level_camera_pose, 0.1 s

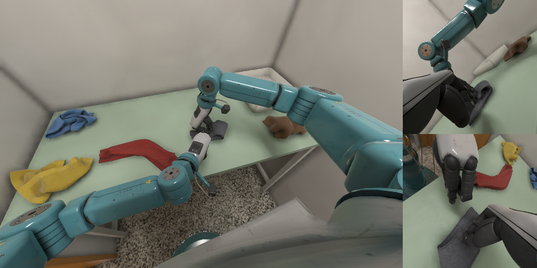R 31 467 379, 45 88 11, -86 47 -20, 0, tips 13 38 125, 18 45 124, 5 51 126. L 17 445 293, 18 84 51, -27 54 -79, 0, tips 21 -44 80, 17 -47 124, 6 -44 75. Base. Head -22 52. Camera 1306, 0 79 61, 100 0 0
R508617345545588511414547480000t500500500i500500500m500500500 L504611323518584551473554421000t500500500i500500500m500500500 B500500500 E500500

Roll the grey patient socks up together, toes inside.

R507617345544589510413546480000t504518493i502494497m500495496 Lm500500501 E501500
